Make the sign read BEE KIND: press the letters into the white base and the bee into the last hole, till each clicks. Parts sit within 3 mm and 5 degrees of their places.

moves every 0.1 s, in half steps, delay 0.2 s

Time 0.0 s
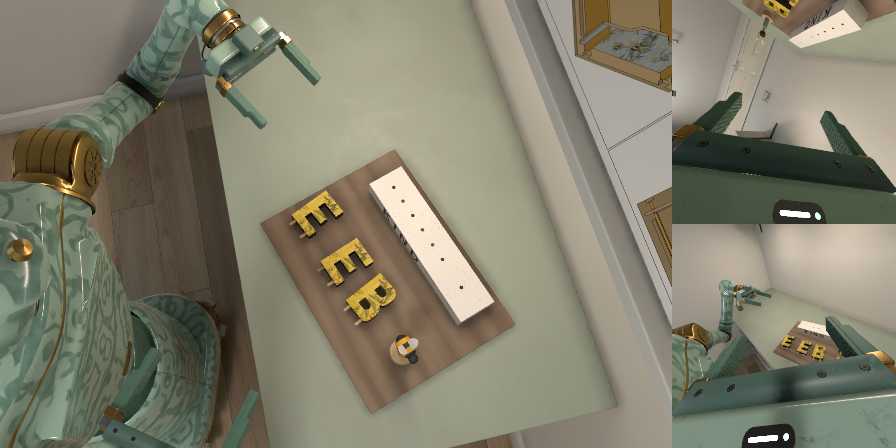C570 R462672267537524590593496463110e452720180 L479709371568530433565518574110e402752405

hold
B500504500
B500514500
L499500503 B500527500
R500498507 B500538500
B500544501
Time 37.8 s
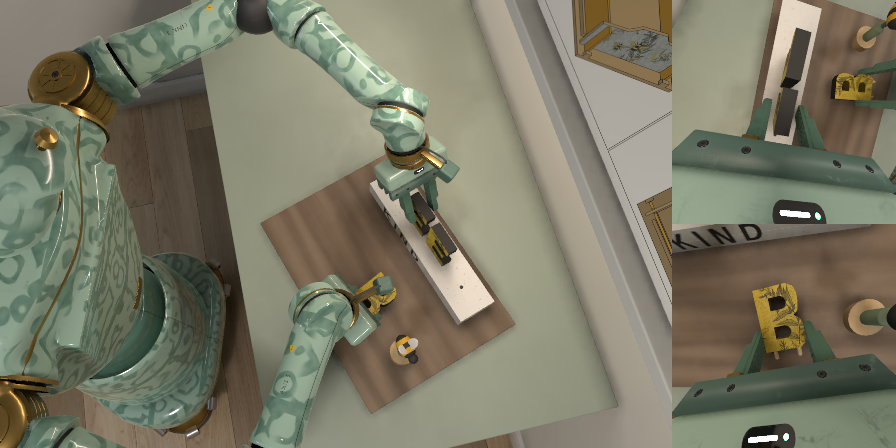C570 R508766307532591527563500423053e462715225 L532748343523590462414501449038e464696412

R501412516512500497500 L483436525495494515500
R500426538518500495500 L485450528492488521500
R498444560526498493500 L483462530491486527500
R497456575531496490500 L481468531491486531500
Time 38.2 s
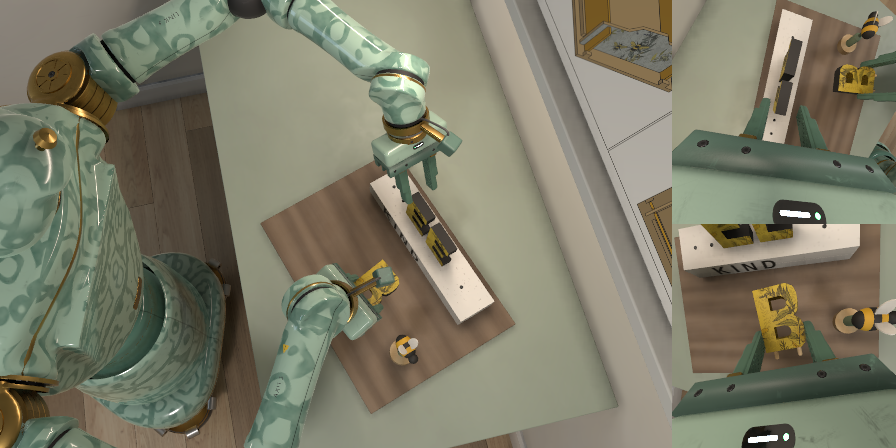C570 R509747310534588533563504423053e463708225 L529734348518590460416493446038e462690415

R499460581533498489500 L483468530491486531500
R496462583535498488500 L482468528491486531500
R496462583535496488500 L482468528491486531500
R496460583536496489500 L483466530491484531500
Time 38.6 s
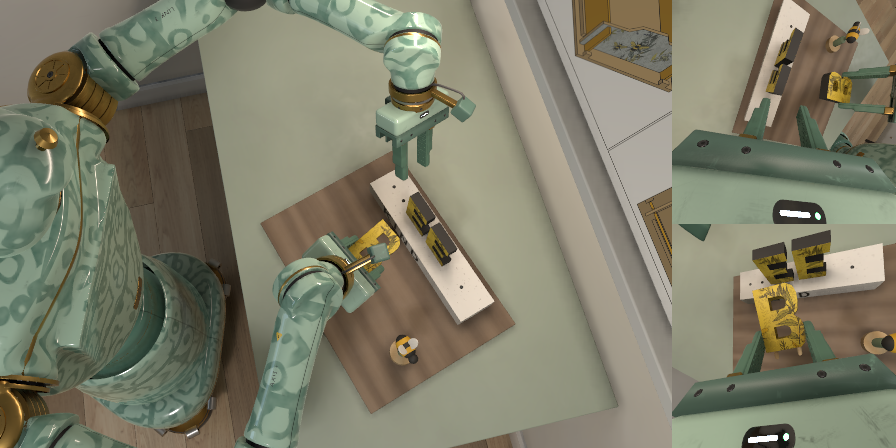C570 R508738326539576552565517426053e464714231 L526727355503589455427471438038e462688414

R497460582536498489500 L483466530490484530500
R496462580535498488500 L482466528490486530500
R494462577533498489500 L482466528491486531500
R496468561527498490500 L483464530491486531500
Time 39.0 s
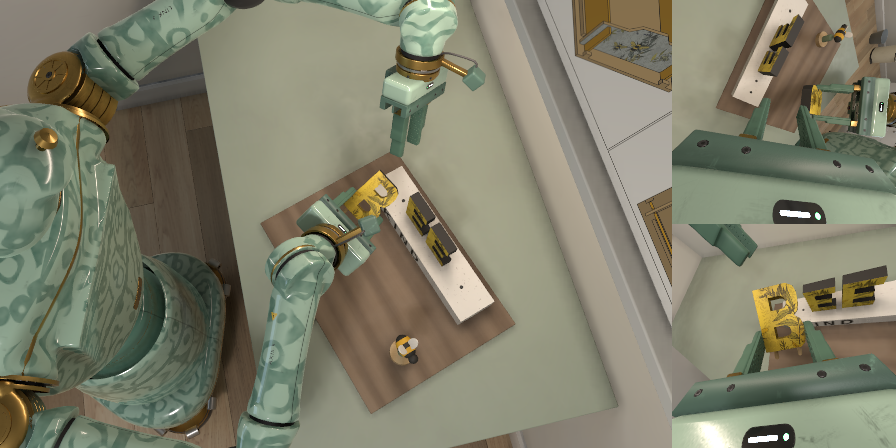C570 R508730344543556571569530434053e465722240 L522720361488585448445451433038e461685414

R497480540517498494500 L484468527490486530500
R498488520510500496500 L482478513490486530500
L479492501492486529500
R498498501502500499500 L482506490493490523500
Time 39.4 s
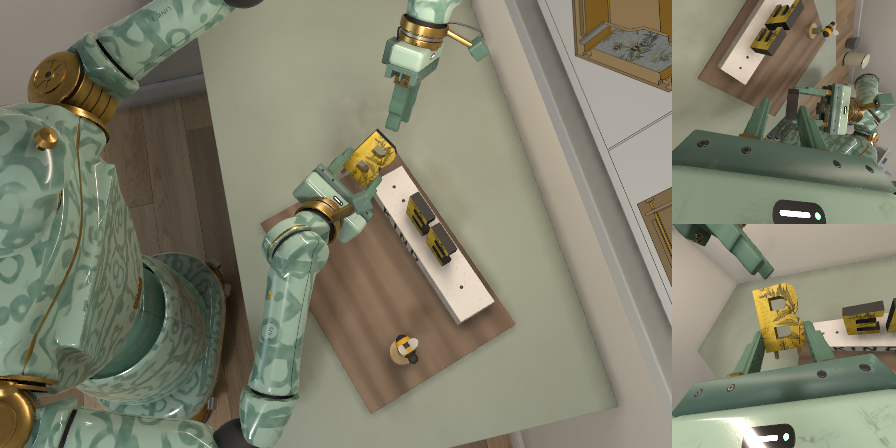C570 R507724355544541580572537441053e464727246 L519712367476576440466436432038e462684412

L488512484495494515500
L493508488498496508500
hold
L497500499
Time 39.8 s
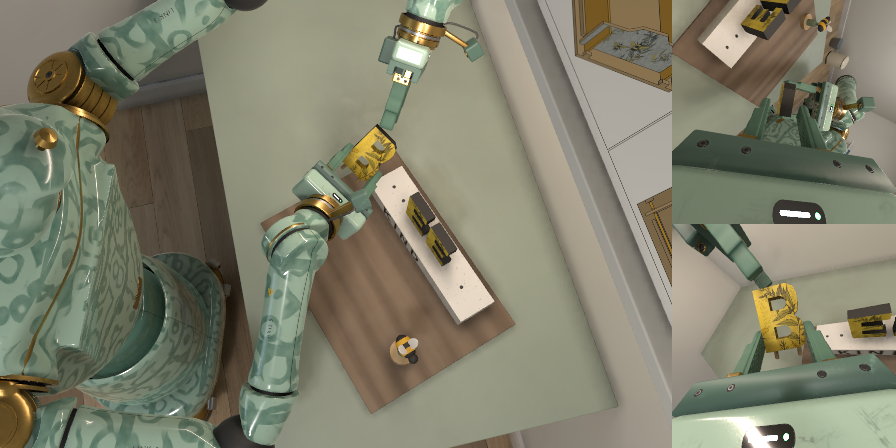C570 R507724356545540580572538441053e464728246 L516714365469570435481429432038e462687413

hold
hold
L495500496
L492504491501500502500
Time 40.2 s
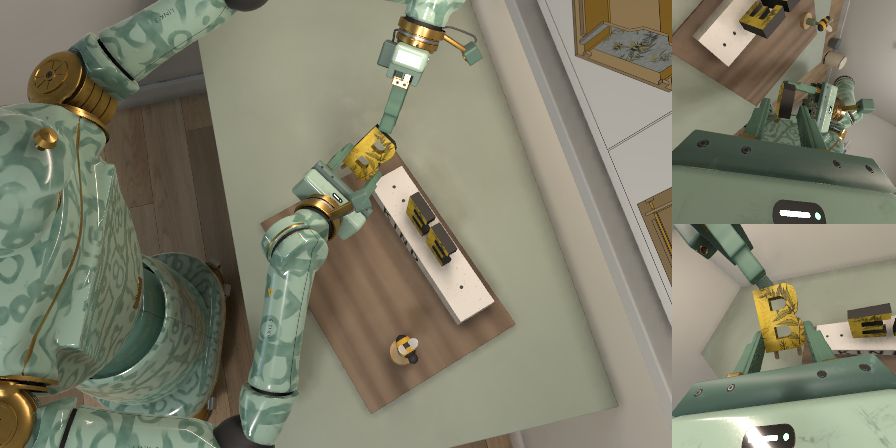C570 R507724356545540580572538441053e464728246 L516714364469569435482429432038e462687413

L488510481501502502500
L483518473501502502500
L483522473
L485522476
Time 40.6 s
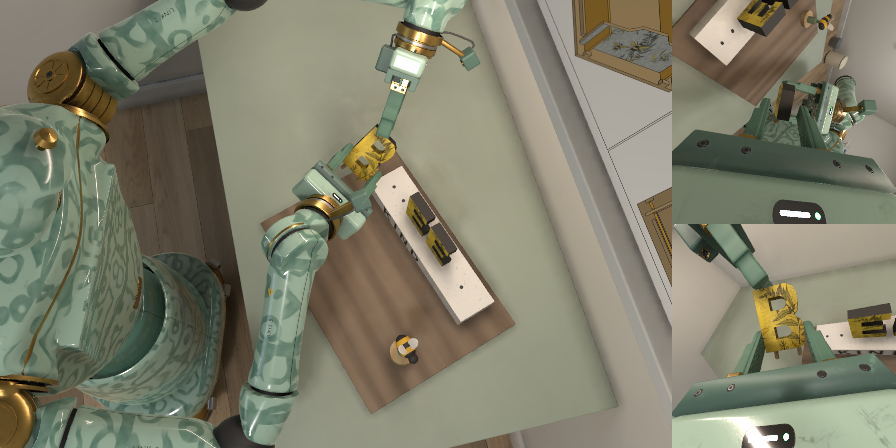C570 R507724356545540580572538441053e464728246 L514716361468570436482429432038e462689415

L491516482
L495508492
hold
L497500499
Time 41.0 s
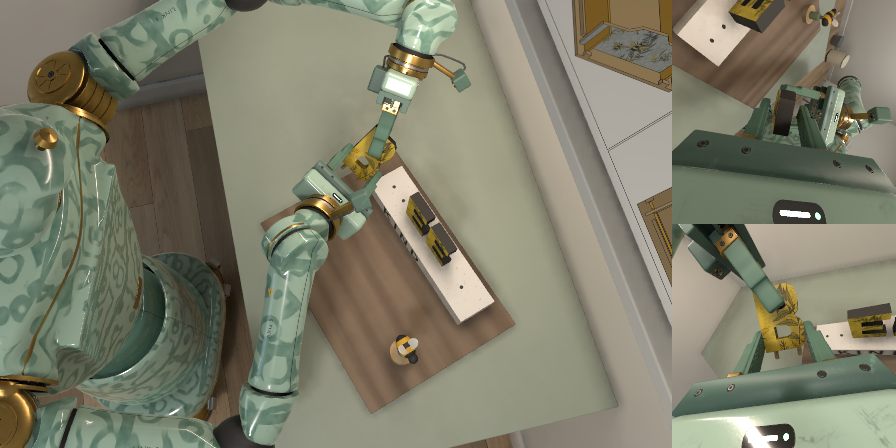C570 R507724356545540580572538441053e464728246 L511720357468570436482429432038e461691416

hold
L499500498502500499470
L500498500
L500498500500500500500
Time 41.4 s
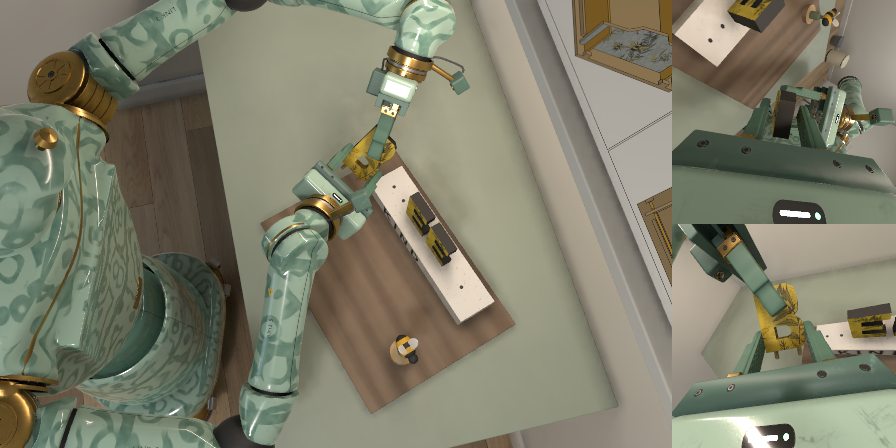C570 R507724356545540580572538441053e464728246 L511721357468570436482429432038e461691416

hold
hold
hold
R497500499500498500515
hold
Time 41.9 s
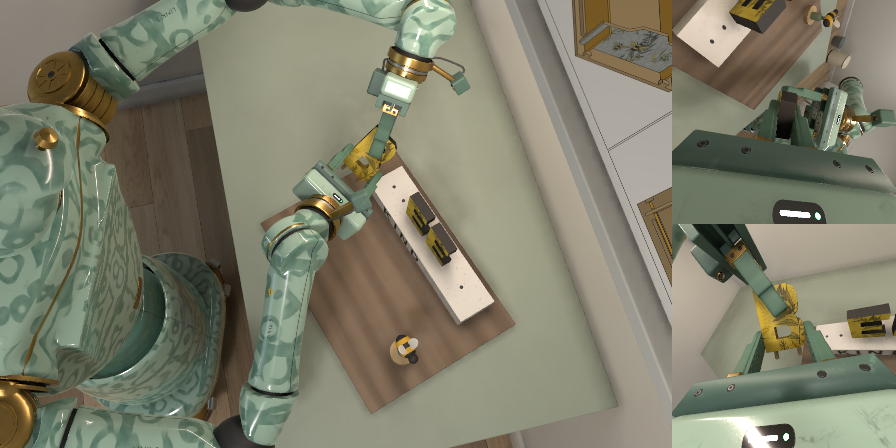C570 R507723356545540580571538441053e464727246 L511721357468570437482430431017e461691416

hold
hold
R496494493
R488488481
R480482465499500498468 L497500499501502497500
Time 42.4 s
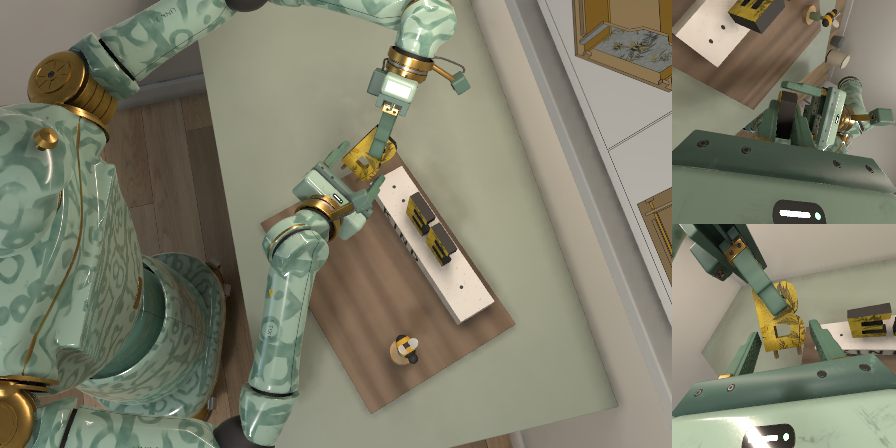C570 R507724355544540580572538442068e464727246 L511721357468570436482429432017e461691416

R474478448496496498500 L500502500503504493500
R476482447491490494500 L504508500504506488500
R488494458485484488500 L507516500508512479500
R497506469480480484500 L510520501509516473500
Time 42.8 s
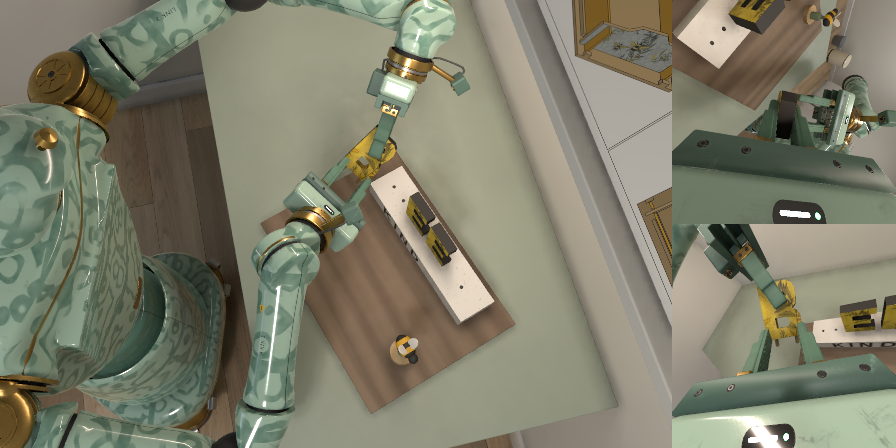C570 R503720347543541580574535442036e463725236 L512722357469572438478431431017e461691416

R501510471479478482500 L511520503510516470500
R501510471479476482500 L513520501511516469500e493488504
R501510471479476482500 L513518501511516469500
R502510470479478482500 L512518500510516470500
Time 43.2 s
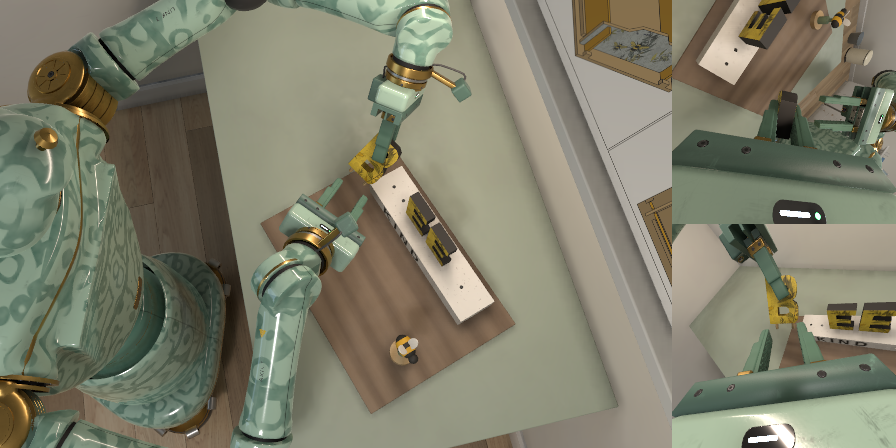C570 R502722339536548580587515452036e463719230 L515727357479582447454444431017e461689416

R504512472479478482500 L513520501510516470500
R502510473479476482500 L513520501510516470500
R501512471478476483500 L513518501509516469500
R502510473480478484500 L513518501510516470500
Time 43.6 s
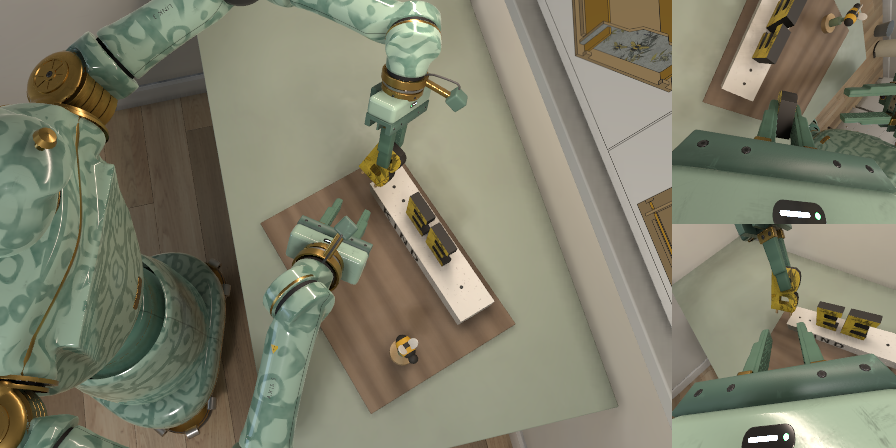C570 R503724334530555578594498465036e462714225 L517731357490589455437459434017e459689418

R502510473479478482500 L513518501510516470500
R502512470479478482500 L513518501510516470500
R502510470479478482500 L513518501510514470500
R504510472478476483500 L512524497509512473500
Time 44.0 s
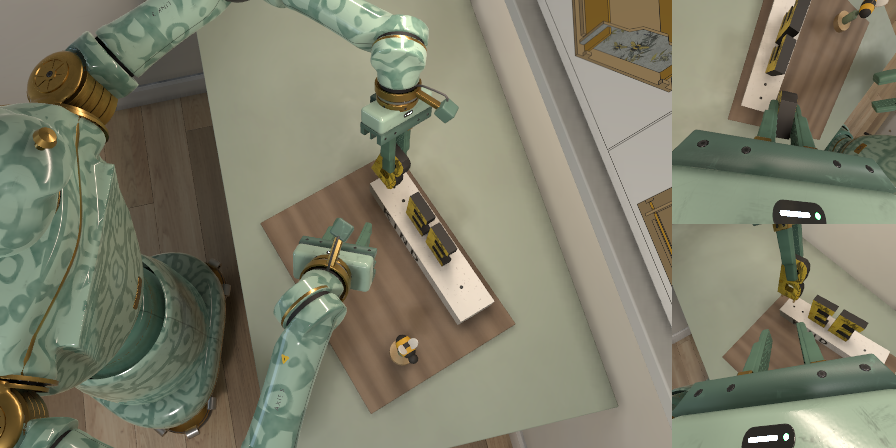C570 R503727328525563573597481483036e461709222 L521735358505592461422480441017e458690421

R504510472478476483500 L512534493508512479500
R504512469479478482500 L509538492505508485500
R502510470479478482500 L506534494
R504510472479478482500 L502522496501500497500
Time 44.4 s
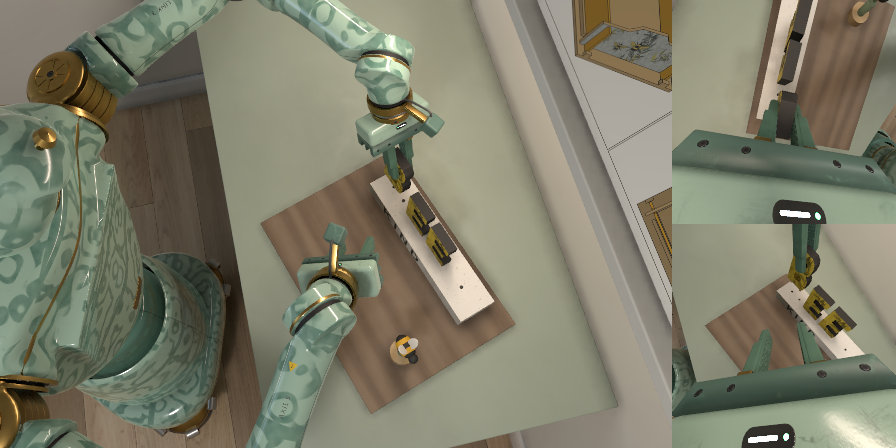C570 R504729321522571567594467505036e461705220 L524742357518592466414498449017e457693422

R504508472479478482500 L499512498
R502508473482480486500
R502506480485486488500
R501504487490492492500
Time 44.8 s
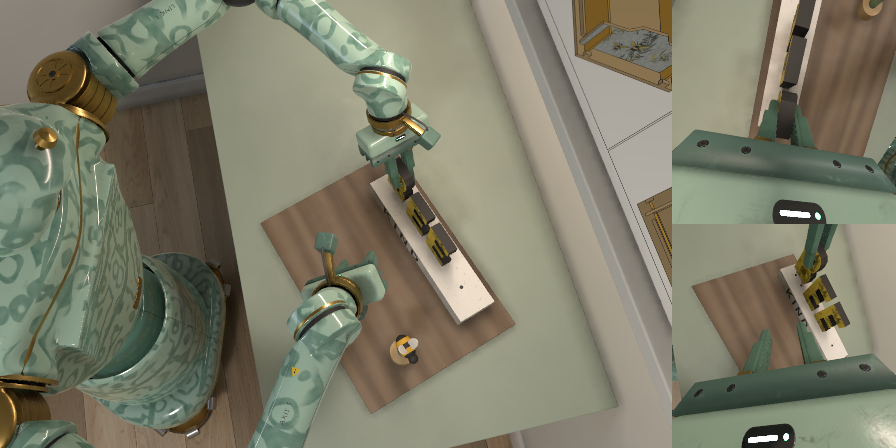C570 R505732315521578559587457526036e460701219 L524747356520592466414500449017e458695422

R500500496496496498500
hold
hold
L499502503497500499500
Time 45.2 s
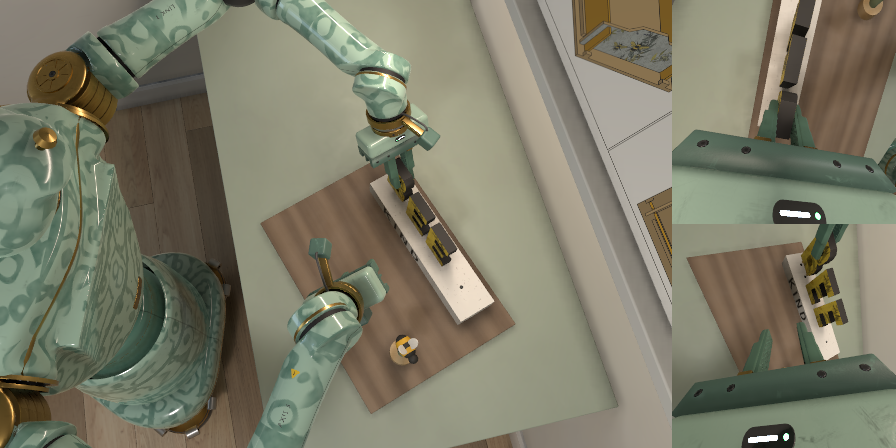C570 R506733313522580556583455533036e460699219 L524747356520592466414500449017e458695422

L499504503496500498500
L499506503496500498500
L498506501
L500506500
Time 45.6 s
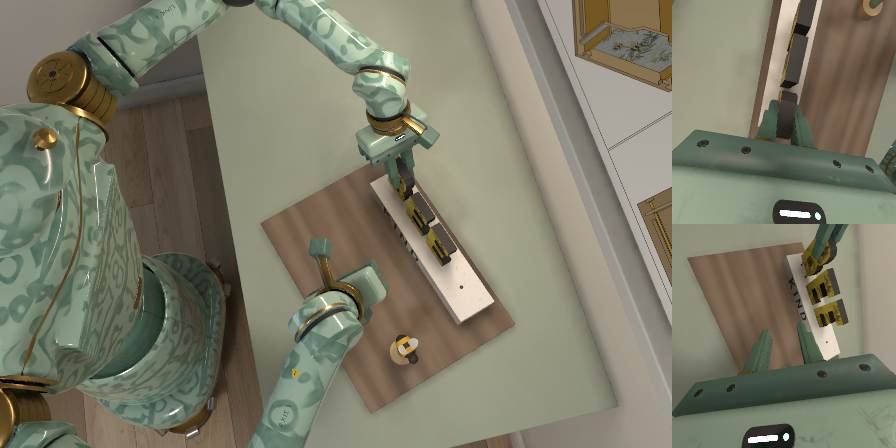C570 R506733313521580556583455533036e460699219 L524747356521591464414500449017e457696423

L500506500
L498508501
L498508501
hold
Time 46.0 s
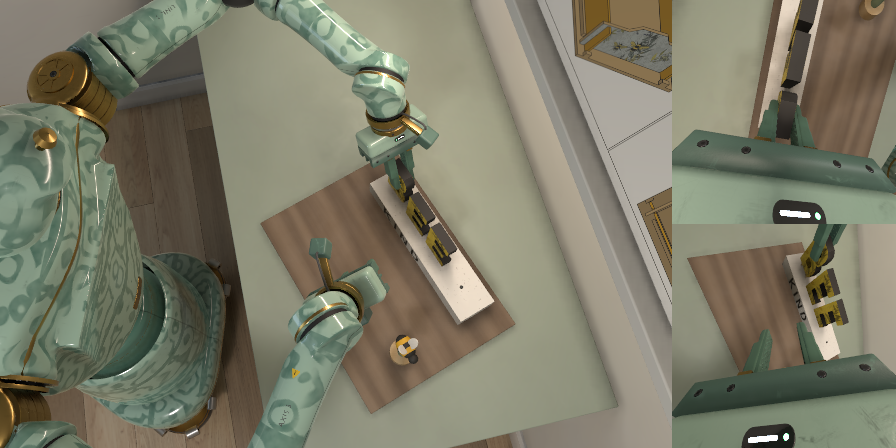C570 R506733313521580556583455533036e460699219 L524749356521591464414500449017e457697423

hold
hold
L498506501
L498512501
L498516501
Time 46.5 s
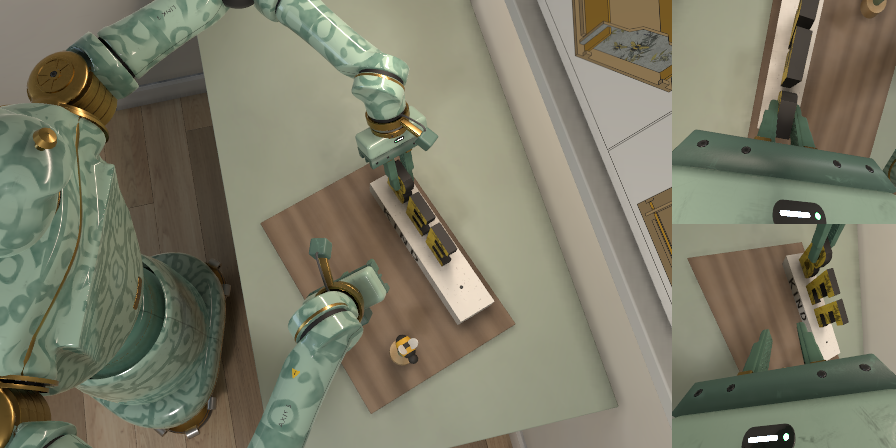C570 R506733313521580556583455533036e460699219 L524750356521591464414500449017e457697423

L498514501
L498522501
L498526501
L499526503
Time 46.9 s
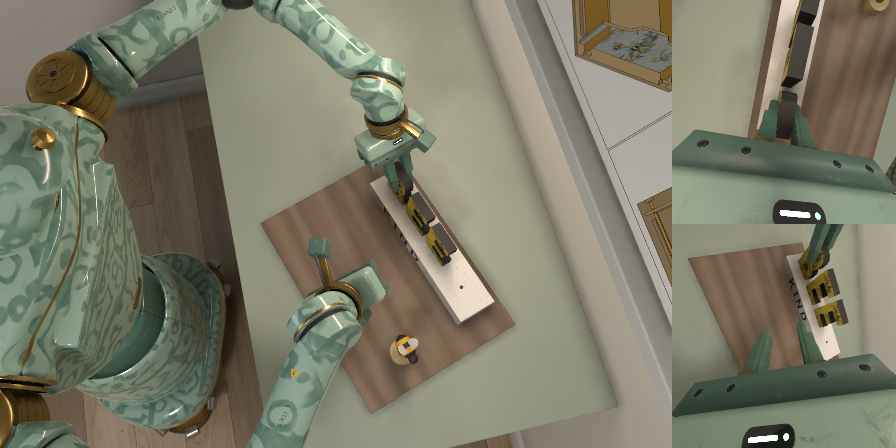C570 R505732313522580556583455533036e460699219 L524752356522590463414501449017e457698423

L499526503
hold
R503500501
L499524503
L499516503
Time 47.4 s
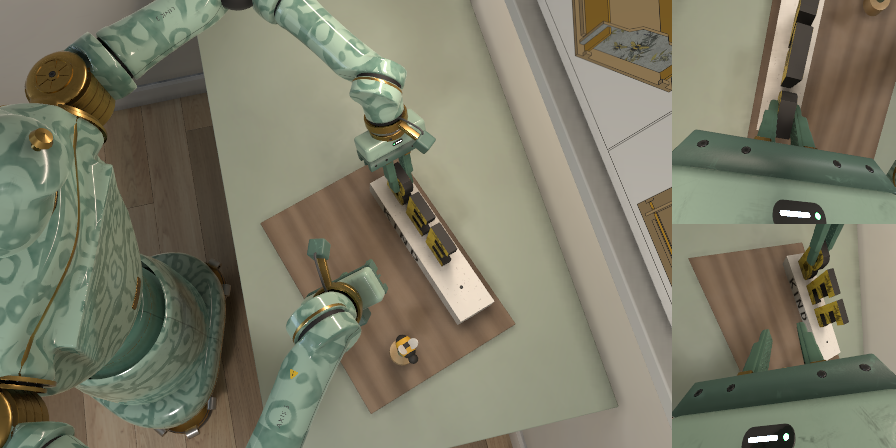C570 R505733313522580556583455533036e460700219 L524752356522591464414501449017e457698423

L499506503
L499500503
L499494503
hold
hold
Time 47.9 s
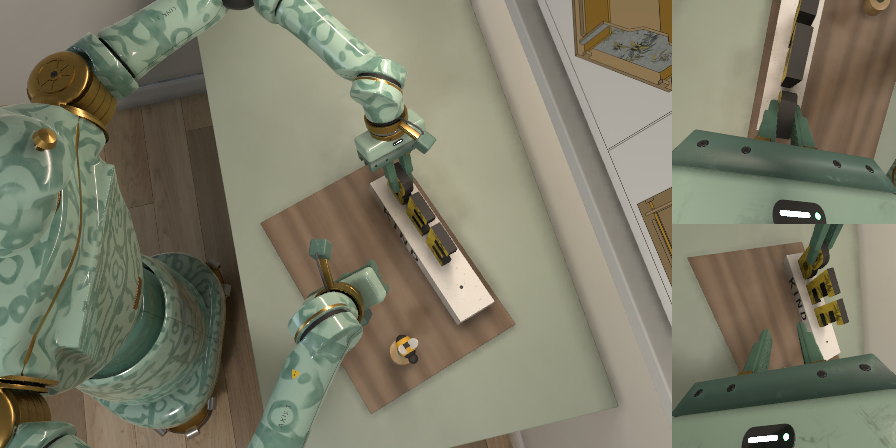C570 R506733313521580556583455533036e460700219 L524752356522591464414501449017e457698423

hold
L498494501500498500517
hold
hold
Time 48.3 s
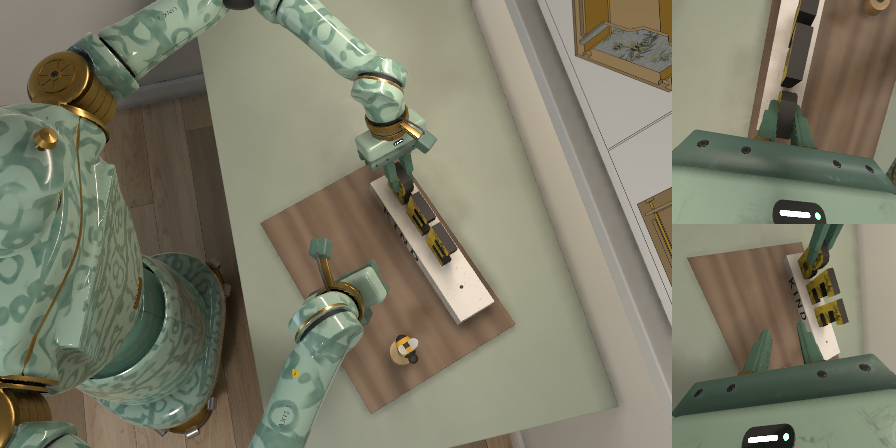C570 R506732313521580556583455533036e460699219 L525751356522591464414501449034e457698423

L498500501
R499500498498498497500 L498496501
R500502493494494494500 L495486503
R501504487490488492500 L493466507
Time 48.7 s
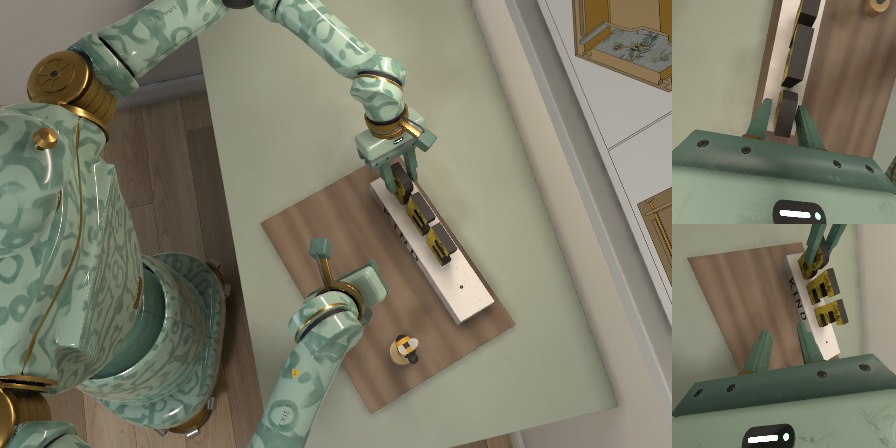C570 R506733313522580555582454534036e460699219 L524751357522591464414500449034e457698423

R502506480484482486500 L491446513497502499500
R503508475480480484500 L491438515
R505508473479478482500 L490442514499500498500
R505508473479478482500 L494460509e490474506
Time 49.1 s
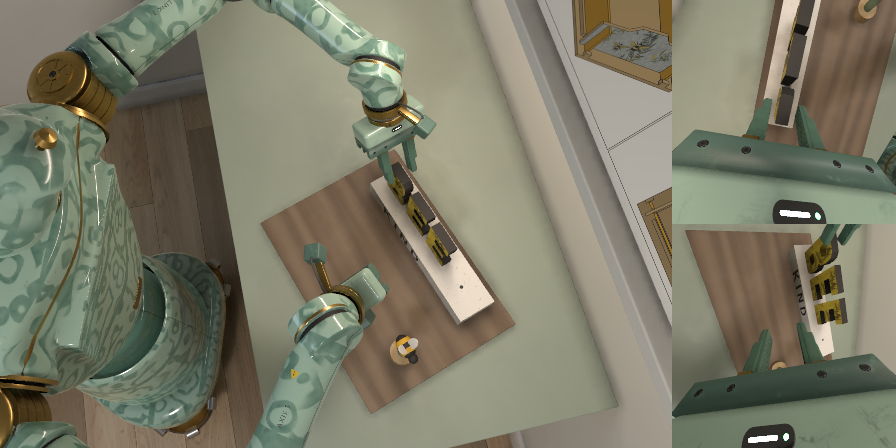C570 R506734309523584549573452548036e460697218 L523741359522590463414500449034e454694425

R504508472478476481500 L498480504e495486503
R505508473479476482500 Le500498500
R506506472479478482500
R505508473478478483500 L498498501
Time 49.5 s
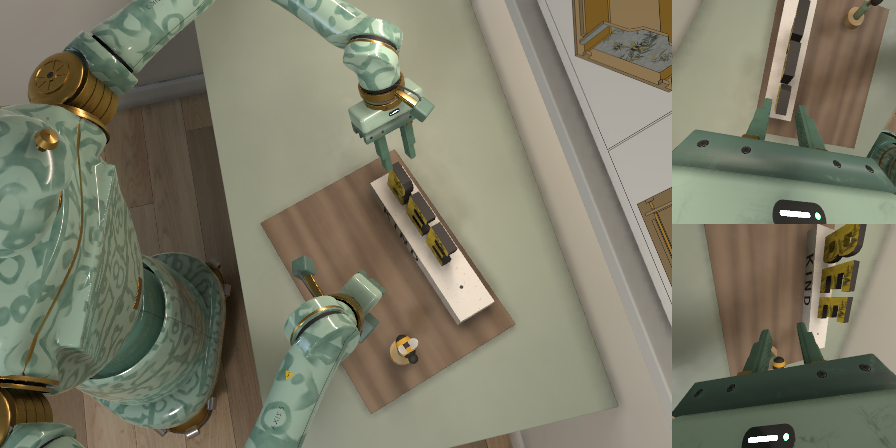C570 R508736303528587540556451567036e459693217 L522736360523590463414500449034e453691426

R503506475478478483500
R504508476479478482500
R506508472479478482500
R506506472479476482500
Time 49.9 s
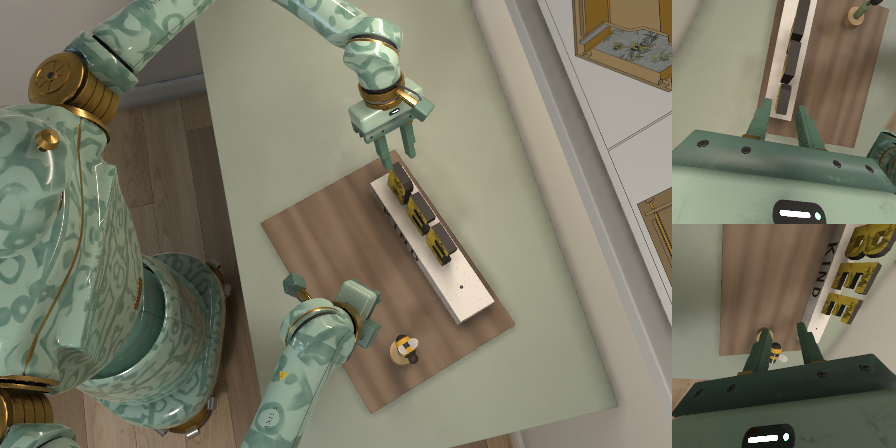C570 R509738297534589531537457583036e457690215 L522736360523590463414500449034e453691426

R505506473479476482500
R505506473478478481500
R506506475479478482500
R506506475479478482500
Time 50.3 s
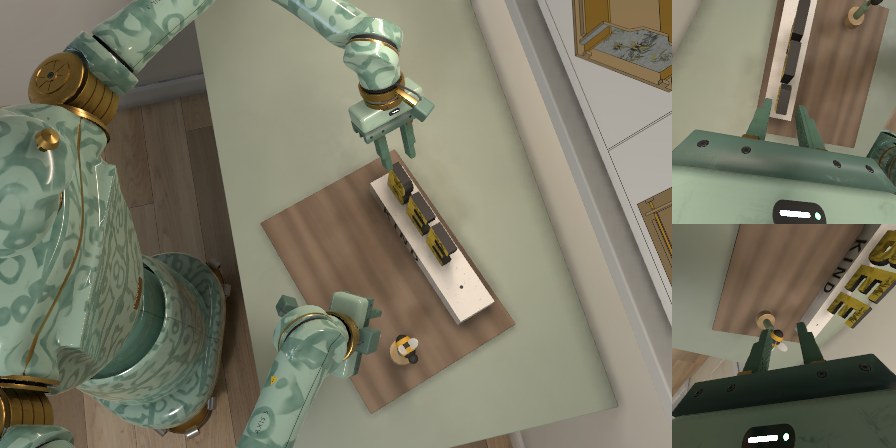C570 R511740291541588524516468593036e456687213 L522736360523590463414500449034e453691426

R506506475479478482500
R507510477479478482500
R509518480479478482500
R514532489480480484500
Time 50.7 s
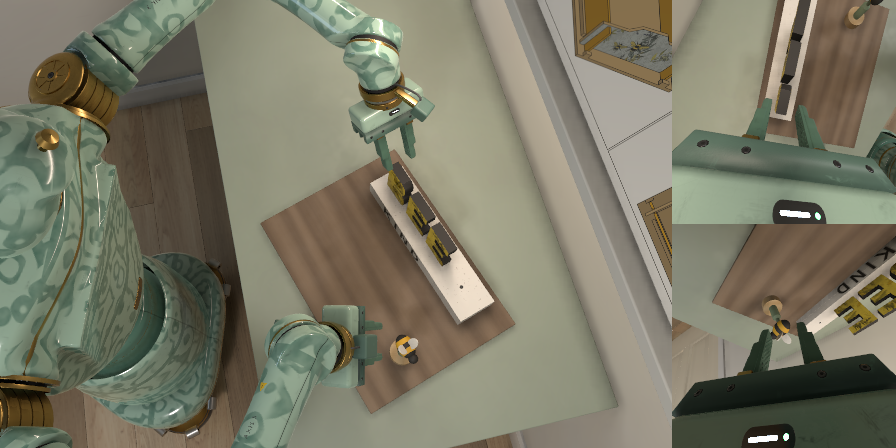C570 R513742286550585518495482598036e454686211 L522736360523590463414500449034e453691426

R519550497482482486500
R523554502485484488500
R518544503489488490500
R508524502494492494500
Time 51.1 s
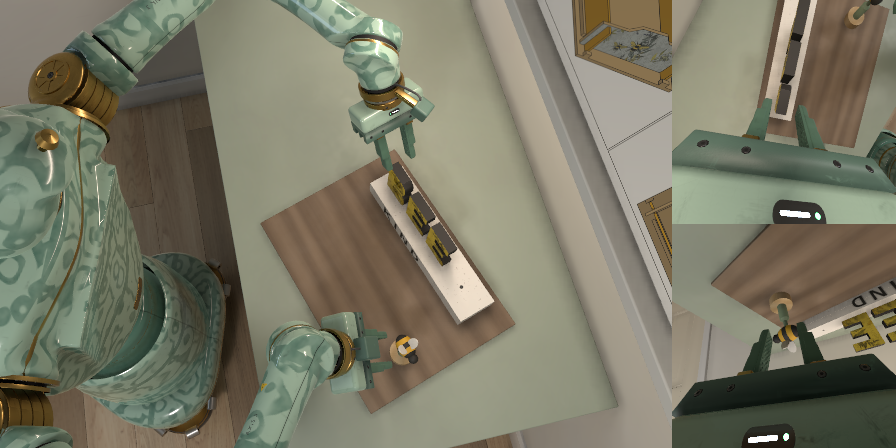C570 R517752285557581514480497598036e456689213 L522736360523590463414500449034e453691426

R501508502
hold
hold
hold
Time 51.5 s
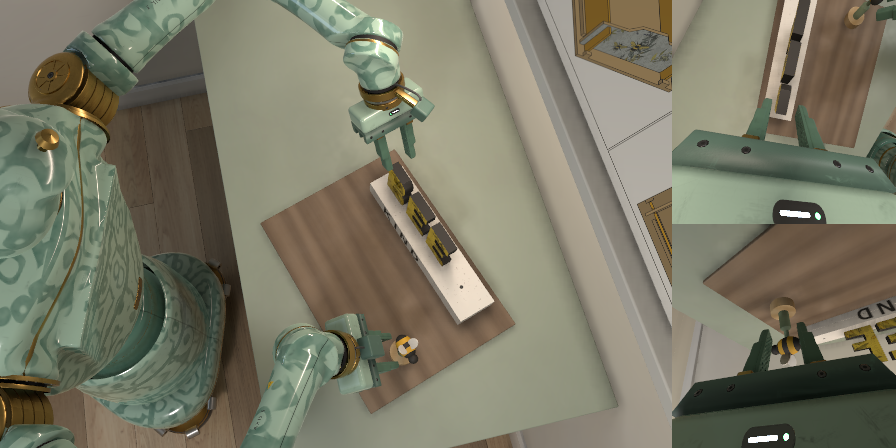C570 R518755285558580514477500597036e457691214 L522736360523590463414500449034e453691426

R504504502
R509510504499502498500
R515520505
R520528506
R521532508
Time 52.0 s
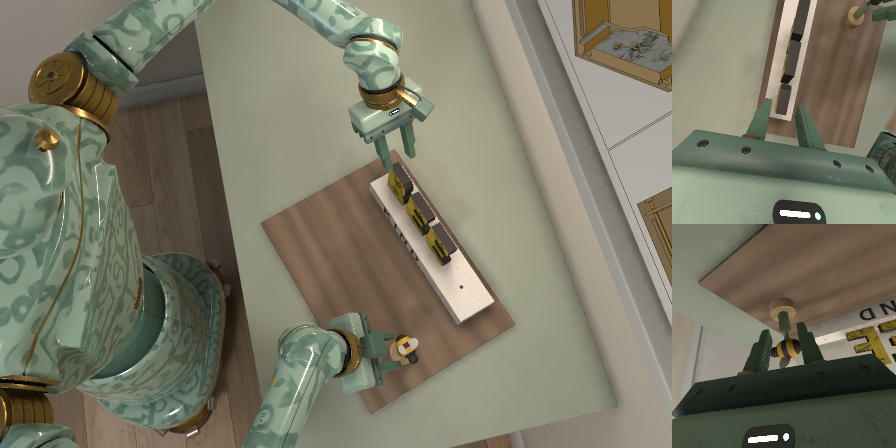C570 R521757286559580513478500597036e458693216 L522736360523590463414500449034e453691426

R520528506
R512518504
R507508500
hold
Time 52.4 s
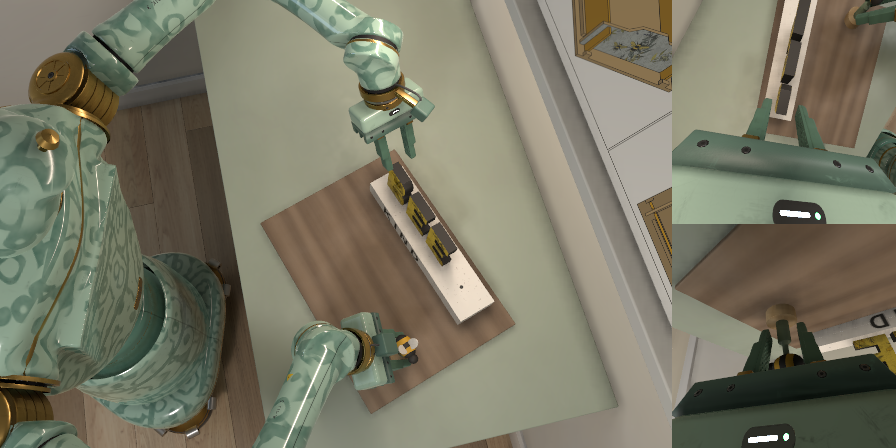C570 R525764287559580513478500597036e460697219 L522736360523590463414500449034e453691426

R500500500
R498500501500500500473
hold
hold
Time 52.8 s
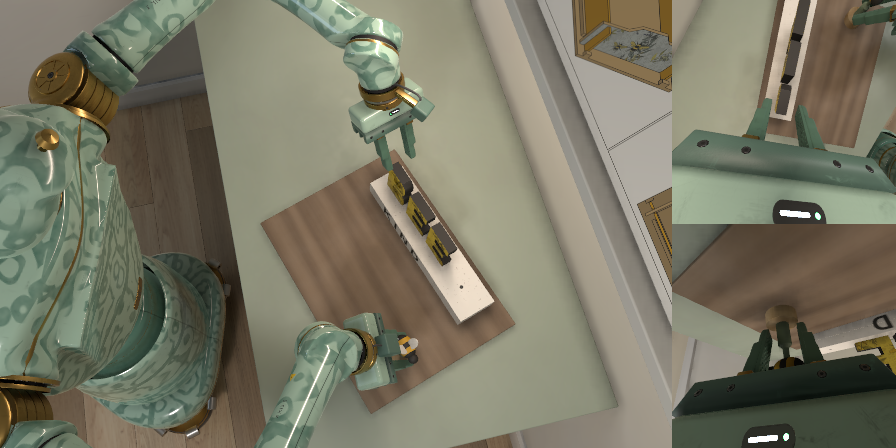C570 R525764287559580513478500597027e460697219 L522736360523590463414500449034e453691426

hold
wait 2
R500492500 L499484498
R500486500 L499468498
R500478500 L497454499
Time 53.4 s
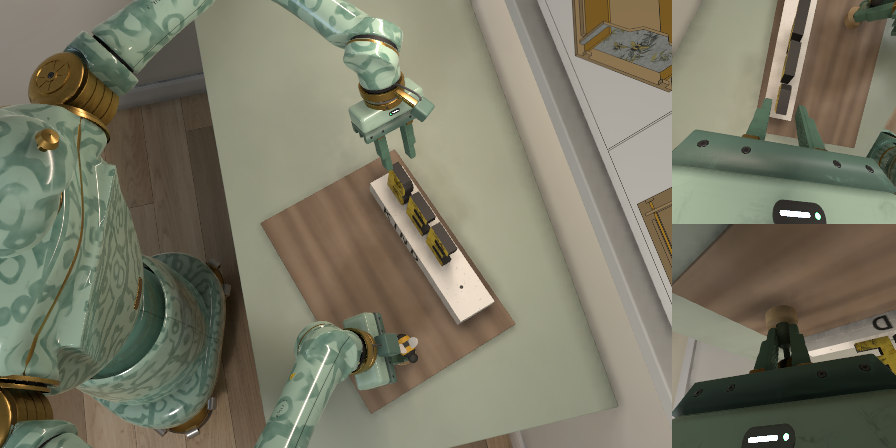C570 R525764287559580513478500597016e460697219 L522735360522590463414500449034e453690426

R502468503 L498452501
R512448511 L500468500
R522436524 L500488500
R536442539
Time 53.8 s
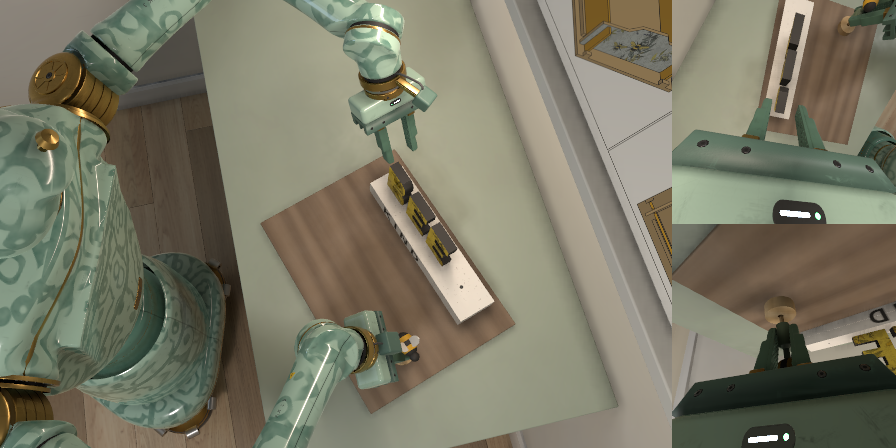C570 R527757288559580513478500597016e460693220 L522726360523590463414501449034e453687425

R547454548
R558472558
R564490564501500497500
R565502566
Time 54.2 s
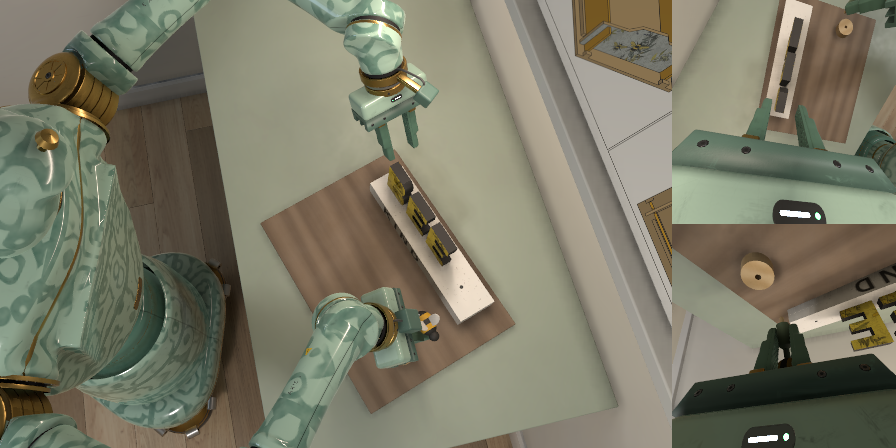C570 R535747297558580513478500597016e464689232 L522726360523590463414501449034e453687425

R561506563
R545518545 L497498499
R527528528
R512526511501500497500
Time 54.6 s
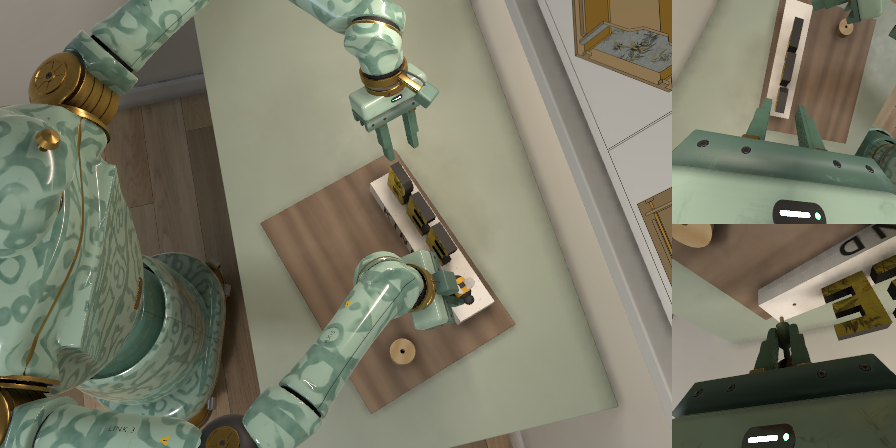C570 R548748311558580513478500597016e468695251 L522726360523590463414501449034e453687425

R502518503501500497500
hold
R499502498
hold
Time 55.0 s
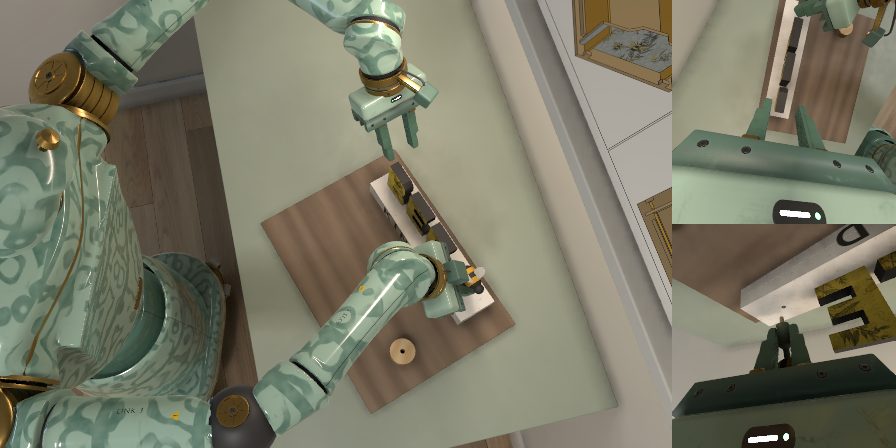C570 R551753313559580514478500597016e468699254 L522726360523590463414501449034e453687425

hold
R498502501
R499504503
R499506506
R499506506
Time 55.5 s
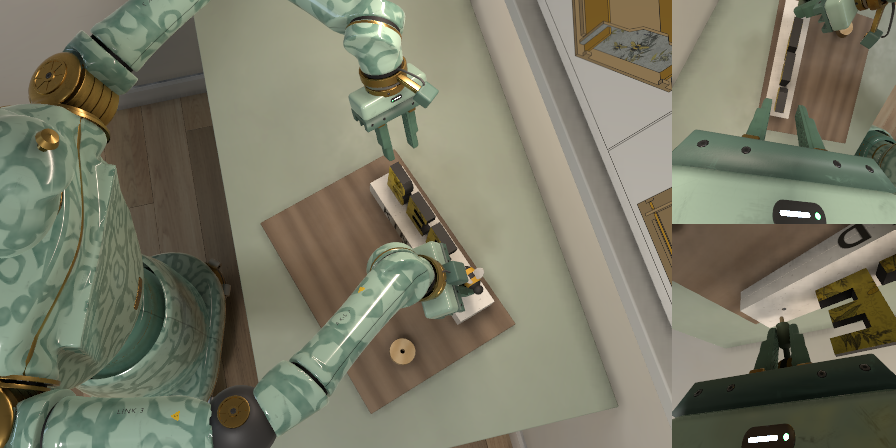C570 R551754313559580514478500597016e468699255 L522726360523590463414500449034e453687425

R498508504
R499508503
R499508503
R498508501
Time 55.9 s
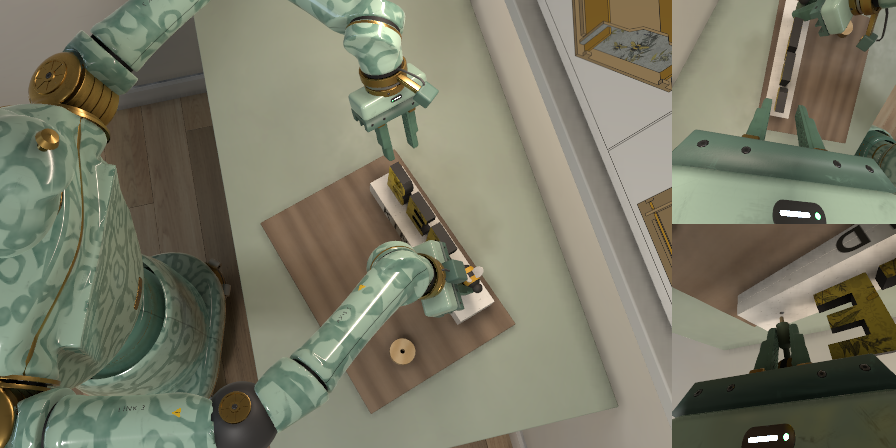C570 R551756314559580514478500597016e468700256 L522726360523590463414500449034e453687425

R497508499
R499506498
R500504500
hold
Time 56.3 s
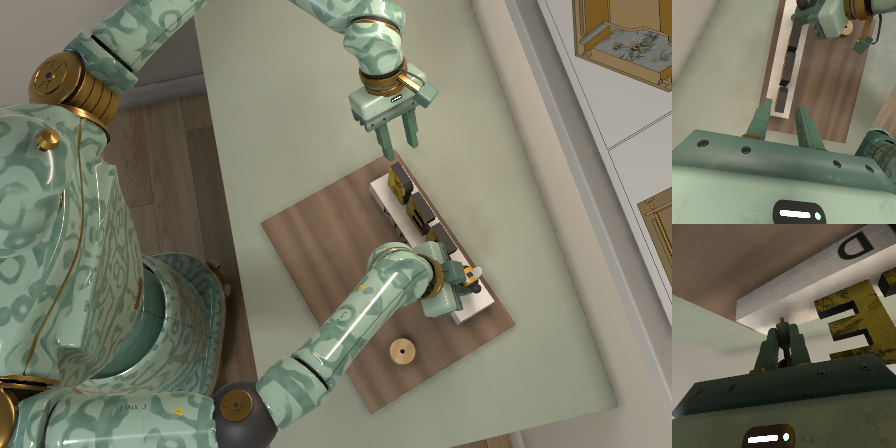C570 R551758314559580514478500597016e468702256 L522726360523590463414500449034e453687425

hold
hold
R497504499
R499510498
R500514500
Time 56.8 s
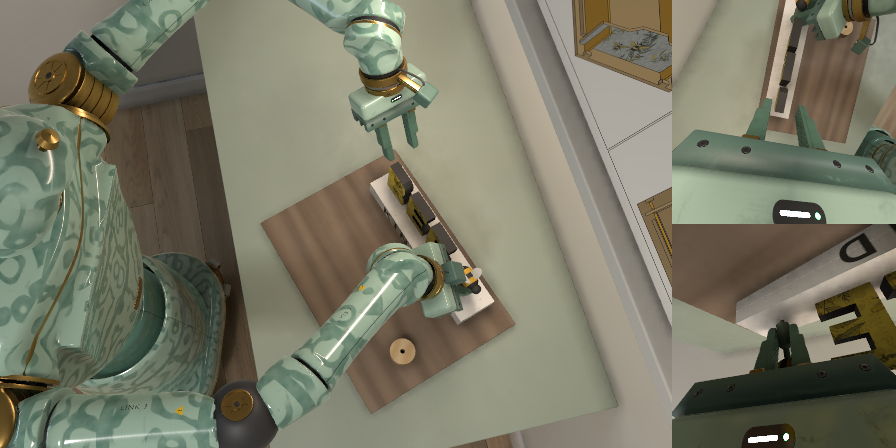C570 R551759314559580514478500597016e468702256 L522726360523590463414500449034e453687425

R500516500
R500522500
R500526500
R500528500
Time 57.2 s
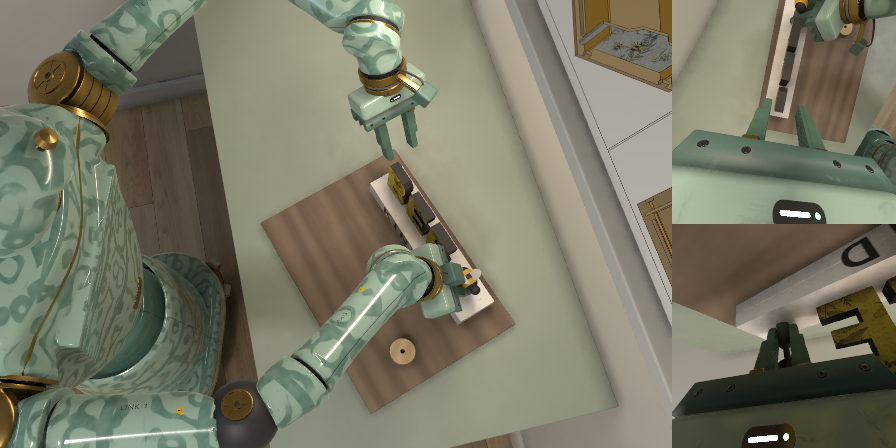C570 R551760314560579514478500597016e468703256 L522725360523590463414501449034e453687425

hold
hold
R499516498
R499506498
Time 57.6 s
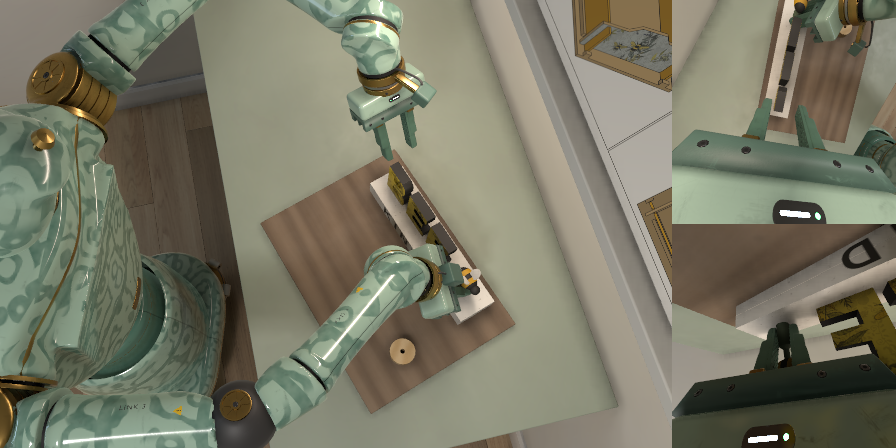C570 R551760314561578514478500597016e468703256 L522726360523590463414501449034e453687425

R499498498
R500494500
R500492500
hold
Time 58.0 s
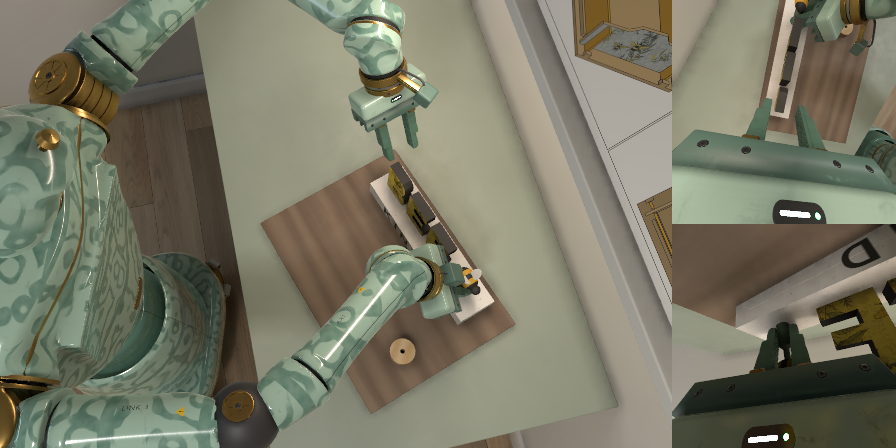C570 R551760314559579514478499597016e468703256 L522726360523590463414500449034e453687425

hold
R497492499500500500517
hold
hold
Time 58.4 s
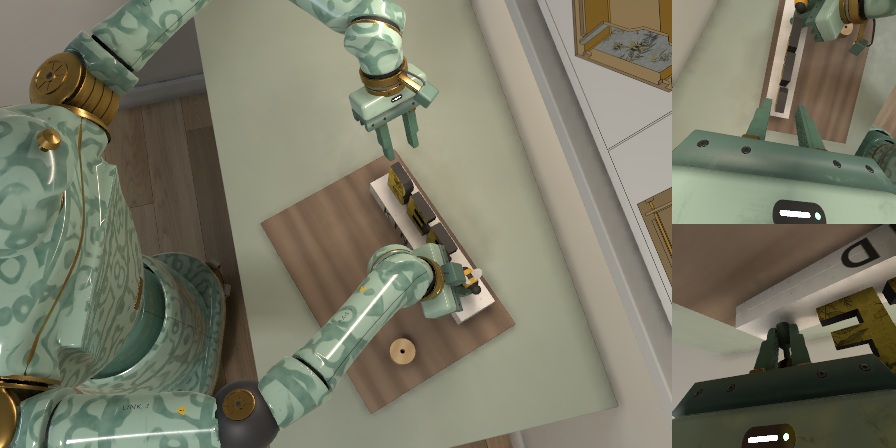C570 R551760315559580514477499597016e468703256 L522726360523590463414500449034e453687425

R497502499
R494500499
R489490497
R480474494500502500500
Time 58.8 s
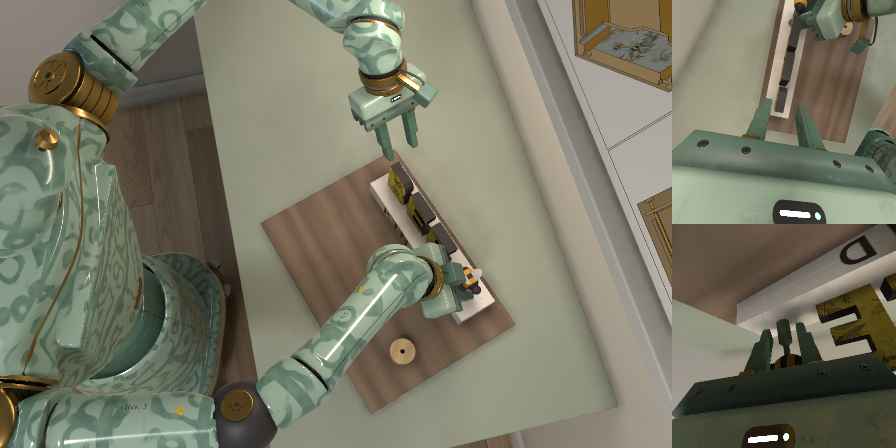C570 R551759314559580514478499597033e468702256 L522726360523590463414500449034e453687425

R467458492
R457440492500502500500
R451426490500502500500
R454414491
